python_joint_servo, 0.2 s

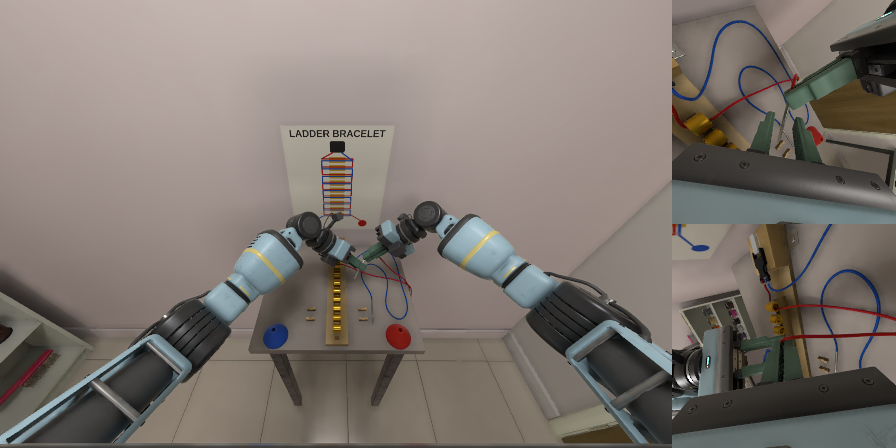R joints 73 26 -59 63 99 -70 23, 583 -95 121, 0 70 -71, 0 -71 -70, 3. L joints 65 2 -43 59 71 -73 -14, 561 -65 106, -1 -71 -71, -71 -50 50, 26. Torso joints 488. Base. Head 0 40. Camera 137 0 621, 77 0 -64, 0 -100 0
right.servo_j([1.283, 0.447, -1.038, 1.104, 1.726, -1.214, 0.398])
right.gripper.move(0.003)
left.servo_j([1.138, 0.034, -0.748, 1.021, 1.238, -1.274, -0.241])
left.gripper.move(0.026)
torso.move(0.488)
base.move(0.000, 0.000, 0.000)
head.move(0.000, 0.699)

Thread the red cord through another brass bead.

right.servo_j([1.282, 0.444, -1.038, 1.092, 1.728, -1.214, 0.437])
right.gripper.move(0.000)
left.servo_j([1.138, 0.056, -0.741, 1.046, 1.247, -1.291, -0.262])
